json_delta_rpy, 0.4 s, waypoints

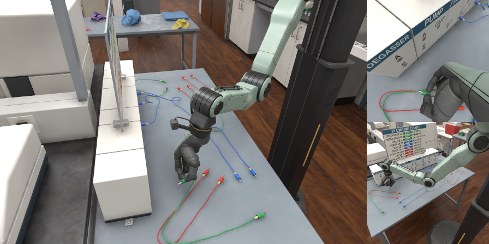R 580 445 79, 6 64 -77, 27 -75 -61, 0, tips 23 42 128, 25 67 130, 8 54 76, -13 52 67. Base. Camera 685 953 680, -15 -80 -58, -98 18 0

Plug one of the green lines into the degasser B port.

{"arm": {"position": {"x": 37.3, "y": -11.9, "z": -12.3}, "rotation": {"roll": -0.8, "pitch": -2.4, "yaw": -23.7}, "thumb": {"thumb_x": 1.2, "thumb_y": 9.2, "thumb_z": -4.3}, "index": {"index_x": 1.2, "index_y": -8.5, "index_z": -4.3}, "middle": {"middle_x": 0.0, "middle_y": 0.0, "middle_z": -0.1}, "ring": {"ring_x": 0.0, "ring_y": 0.0, "ring_z": -0.1}}, "base": {"forward": -0.1, "left": 0.0, "turn_left": 0.0}}
